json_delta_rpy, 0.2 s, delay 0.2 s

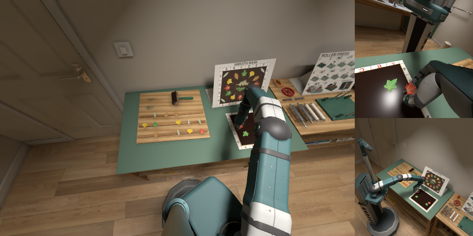R 510 321 56, 21 -26 -94, -96 -21 -16, 24, tips 15 19 124, 15 71 126, 7 44 73. Base. Head 58 60. Camera -24 230 788, 27 42 -87, 85 -53 0

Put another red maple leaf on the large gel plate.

{"arm": {"position": {"x": 0.9, "y": -0.7, "z": -0.1}, "rotation": {"roll": 0.1, "pitch": 0.3, "yaw": 0.1}, "grip": 0.21}}
